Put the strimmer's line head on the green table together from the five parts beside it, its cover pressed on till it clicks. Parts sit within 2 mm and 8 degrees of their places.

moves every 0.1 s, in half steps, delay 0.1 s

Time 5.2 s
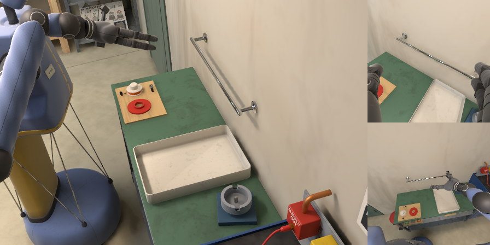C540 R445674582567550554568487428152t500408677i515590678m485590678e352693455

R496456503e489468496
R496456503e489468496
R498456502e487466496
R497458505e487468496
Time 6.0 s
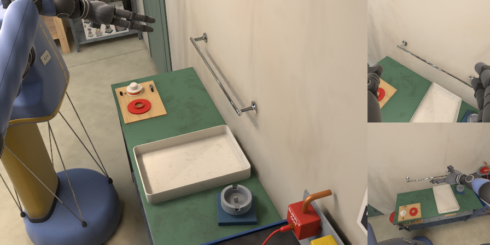C540 R445657582567550554568487428152t500408677i515590678m485590678e352676455

R497452505e489464496
R498452502e489464496
R498452502e487464496
R496456503e487468496
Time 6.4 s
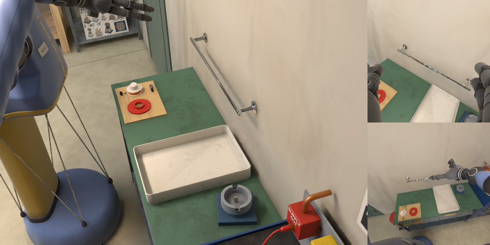C540 R445648582567550554568487428152t500408677i515590678m485590678e352666455

R496458503e489470496
R496462503e487470494
R497466505e481470493
R497472505e483478495
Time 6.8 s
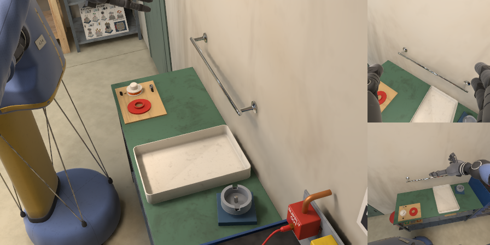C540 R445640582567550554568487428152t500408677i515590678m485590678e351658455

R496478503e487490496
R498486502e490496498
hold
hold
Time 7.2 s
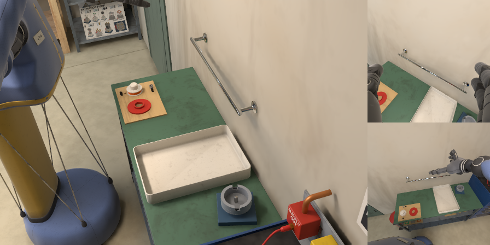C540 R445638582567550554568487428152t500408677i515590678m485590678e351655455

hold
hold
R498520525506504513500t500505500i500495500m500495500
R499548547512510526500t500512500i500488500m500488500
R502572566516514540500t500511500i500489500m500489500
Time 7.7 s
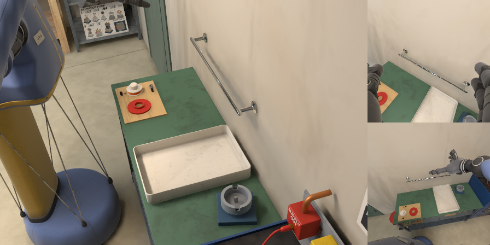C540 R445639583566552554567490427152t500410677i515589678m485589678e352655455

R502584575517518546500t500510499i500490499m500490499
R500590579518520548500t500507499i500489499m500489499
R498590579518522548500t500506500i500489500m500489500e567490528
R500588577516522548500t500506500i500488500m500488500e570490532
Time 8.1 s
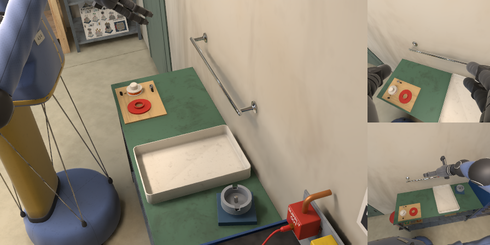C540 R446657597555564554556519420127t500424677i515573678m485573678e368651461

R500588577514524548500t500507500i500487500m500487500
R500590577511524547500t500508500i500488500m500488500
R500592577511526547500t500508500i500488500m500488500
R502590577509526547500t500508500i500488500m500488500e580512548
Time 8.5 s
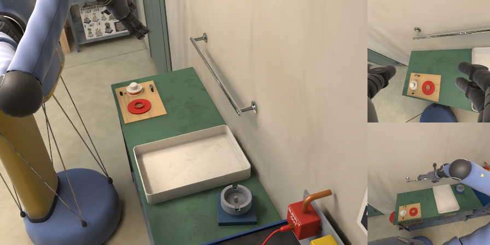C540 R446677613540575553530544415104t500432677i515558678m485558678e386649470

R502590577507526547500t500509500i500488500m500488500
R500590577505528546500t500510500i500488500m500488500
R500592577505528546500t500510500i500488500m500488500
R502592577503530544500t500510500i500488500m500488500
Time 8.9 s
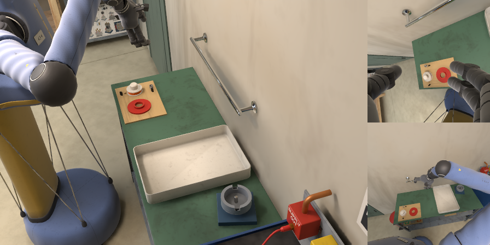C540 R446699630522583551492553416075t500444677i515542678m485542678e409653486

R502592575501530544500t500511500i500488500m500488500e575540563
R502590575499530545500t500512500i500488500m500488500e571540566
R502594575499530543500t500512500i500488500m500488500e565546569
R502596575497530543500t500512500i500488500m500488500
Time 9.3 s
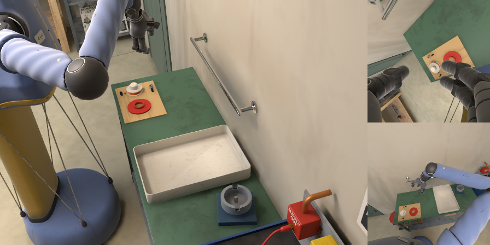C540 R447719646504587548458545422047t500458677i515528678m485528678e426661501

R502594575494530541500t500512500i500495500m500495500
R502592575492530542500t500512500i500495500m500495500
R501596573490530542500t500512500i500497500m500497500
R501598573490530540500t500503499i500497499m500497499
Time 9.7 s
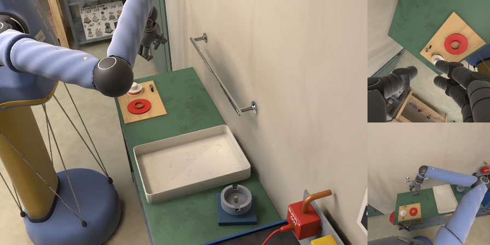C540 R447737659489588546433527431026t500471677i515520678m485520678e436670514

R503598572488530538500t500513495i500488496m500488496
R501596573486530539500t500503500i500499500m500499500e537564581
R501596573486528539500t500512496i500492497m500492497
R503598570484528537500t500497502i500505502m500505502
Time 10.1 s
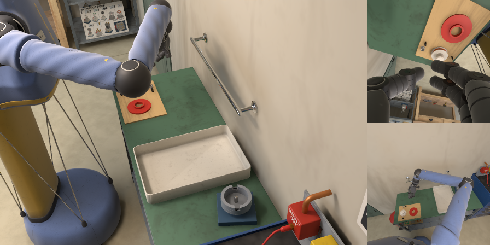C540 R447761676470586542415495448008t500482675i515513677m485513677e447688537

R503596570484528537500t500503499i500498499m500498499
R500594565483526533500t500496503i500506502m500506502
R495588557484520527500
R491576544489514518500
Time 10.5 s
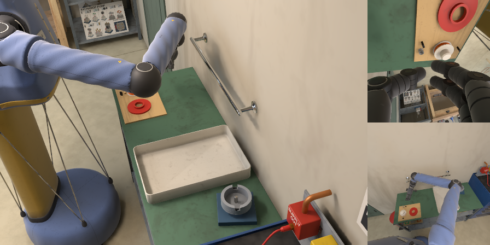C540 R447781689455581538412466467009t500483676i515514677m485514677e451703555

R489564534494510511500
R488554524497506505500
R487548518
R489528510498502500500
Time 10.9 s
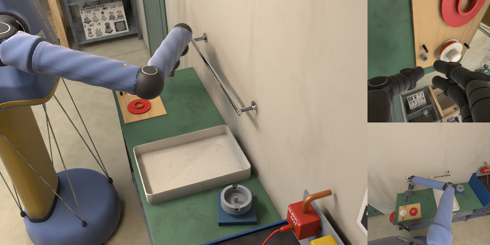C540 R445793695451579537413458474013t500481677i515517678m485517678e451710561

R495510505
hold
hold
hold
hold
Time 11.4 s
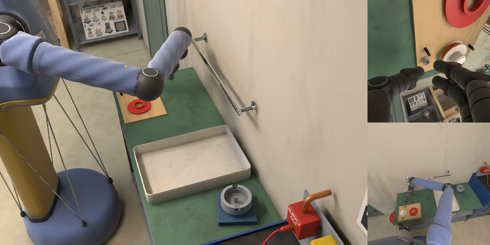C540 R444797697451579537413458475013t500481677i515517678m485517678e451712562

R496498503
R497496505
hold
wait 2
R486520504
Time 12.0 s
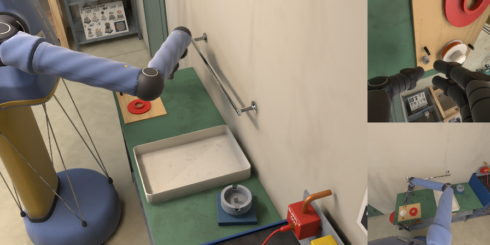C540 R444797697451579537413458475013t500481677i515517678m485517678e451712563

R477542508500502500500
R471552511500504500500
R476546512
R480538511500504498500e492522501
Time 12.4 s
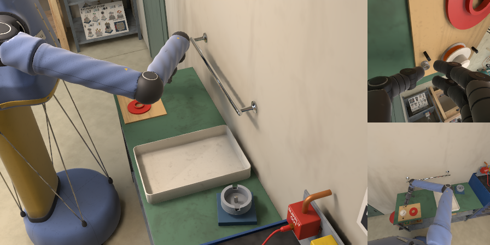C540 R440805698451579538413457476013t500481677i515517678m485517678e449719563

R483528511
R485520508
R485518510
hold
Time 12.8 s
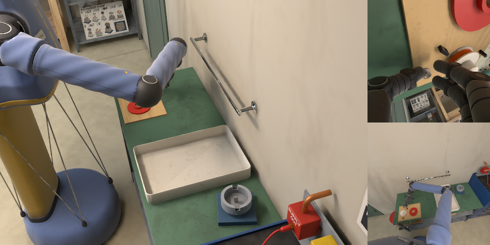C540 R437811700452579538412458477013t500481677i515517678m485517678e448722564

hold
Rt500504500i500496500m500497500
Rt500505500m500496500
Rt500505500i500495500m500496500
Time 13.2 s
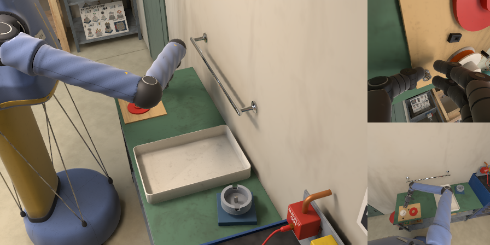C540 R437812701452579538412458477010t500483677i515516678m485516678e448722564

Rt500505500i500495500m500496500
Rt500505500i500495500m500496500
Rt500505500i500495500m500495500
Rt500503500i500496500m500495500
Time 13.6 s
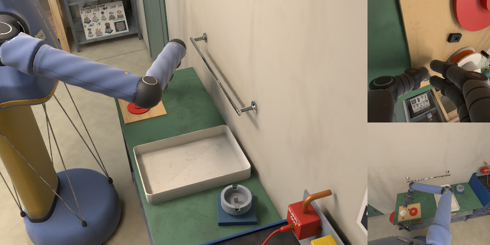C540 R437812701452579538412458477000t500490677i515510678m485511678e448722564

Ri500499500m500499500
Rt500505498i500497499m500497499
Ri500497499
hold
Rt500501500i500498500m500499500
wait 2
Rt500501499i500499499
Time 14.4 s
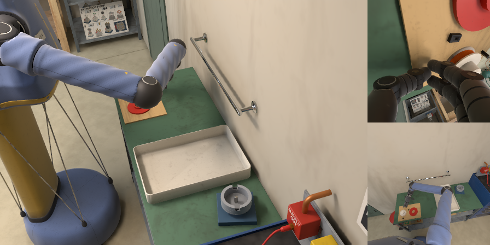C540 R437812701452579538412458477000t500493676i515507678m485507678e448722564

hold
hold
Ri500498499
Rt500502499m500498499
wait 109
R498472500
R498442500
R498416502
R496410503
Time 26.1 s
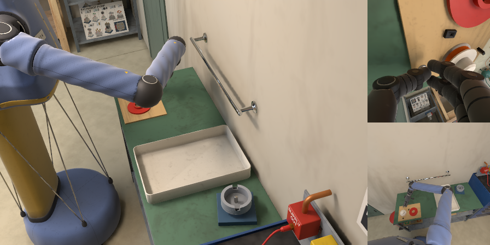C540 R437805700453579539412458477000t500493676i515507678m485507678e449718563

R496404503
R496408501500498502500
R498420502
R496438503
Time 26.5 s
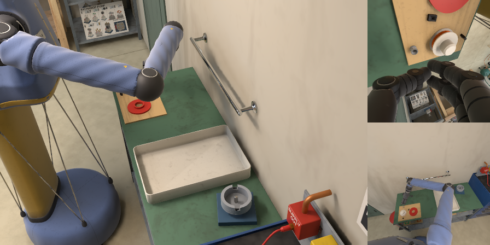C540 R437788700453579539412459477000t500493676i515507678m485507678e451711561

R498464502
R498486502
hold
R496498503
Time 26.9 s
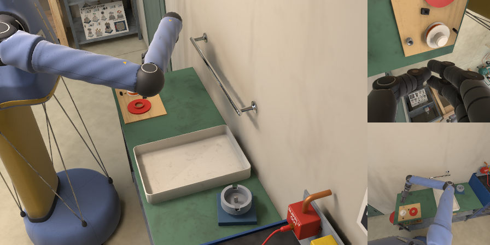C540 R437779700452579539412458477000t500493676i515507678m485507678e452707561

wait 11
Rt500497502i500503502m500504502
Rt500480507i500514504m500514504
Rt500446509i500543508m500544508
Rt500434503i500575500m500571501
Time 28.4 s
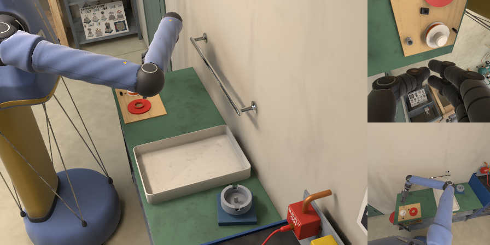C540 R436779701452579539412458477001t500487679i515511680m485511679e452707561

Rt500447497m500557499
Rt500466493
Rt500480493i500518494m500520494
Ri500509497
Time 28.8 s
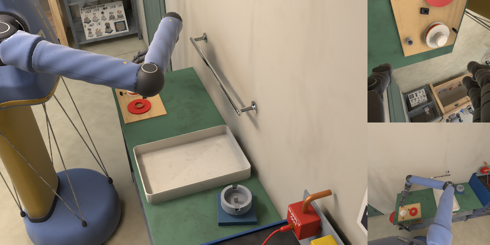C540 R436779701452579539412458477143t500416680i515584680m485579682e452707561

Ri500503498m500508496
R496502501494508501500t500507499i500491500m500494499
R494508499486518504500t500512500i500488500m500489500
R491510497481526507500t500512500i500489500m500489500e504482501
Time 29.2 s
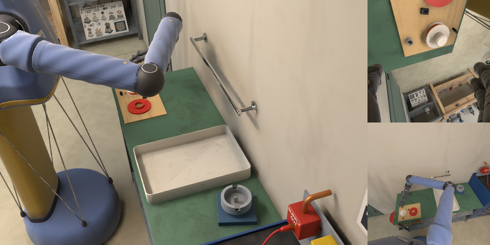C540 R436780700453579538412457481147t500414677i515583679m485584679e452707561

R491512497477532508500t500509499i500490499m500490499e509462503
R491512497475534506500t500506499i500489499m500490499
R491514495477534506500t500505500i500489500m500489500
R491514495477534508500t500506500i500488500m500488500
